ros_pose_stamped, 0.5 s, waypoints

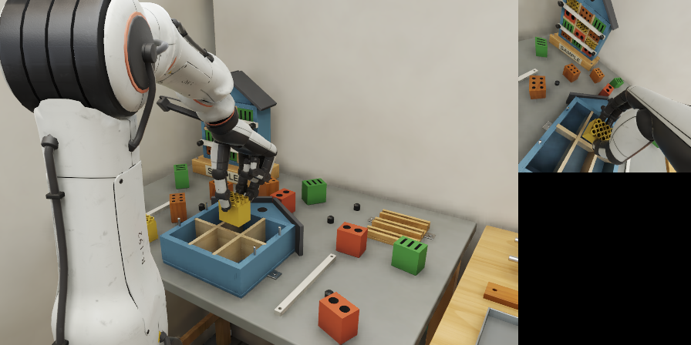R 479 314 957, -12 -2 -99, 97 19 -12, 36, tips 21 36 176, 33 93 178, 9 92 178, -15 60 80, -31 60 72. Base. Camera -73 -354 1384, 63 67 -39, 73 -69 -2
pose: {position: {x: 0.4788, y: 0.3145, z: 0.9567}, orientation: {x: -0.633, y: -0.771, z: 0.045, w: 0.040}}
gripper: {position: 0.0356}
thumb: {thumb_x: 0.0213, thumb_y: 0.0358, thumb_z: 0.1765}
index: {index_x: 0.0330, index_y: 0.0932, index_z: 0.1776}
middle: {middle_x: 0.0085, middle_y: 0.0921, middle_z: 0.1778}
ring: {ring_x: -0.0145, ring_y: 0.0603, ring_z: 0.0797}
little: {little_x: -0.0313, little_y: 0.0597, little_z: 0.0719}
base: {forward: 0.0000, left: 0.0000, turn_left: 0.000}

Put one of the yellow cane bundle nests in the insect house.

pose: {position: {x: 0.4815, y: 0.3136, z: 0.9502}, orientation: {x: -0.617, y: -0.785, z: 0.051, w: 0.034}}
gripper: {position: 0.0210}
thumb: {thumb_x: 0.0221, thumb_y: 0.0503, thumb_z: 0.1734}
index: {index_x: 0.0322, index_y: 0.0866, index_z: 0.1759}
middle: {middle_x: 0.0082, middle_y: 0.0838, middle_z: 0.1750}
ring: {ring_x: -0.0148, ring_y: 0.0606, ring_z: 0.0795}
little: {little_x: -0.0307, little_y: 0.0596, little_z: 0.0718}
base: {forward: -0.0002, left: -0.0001, turn_left: 0.000}
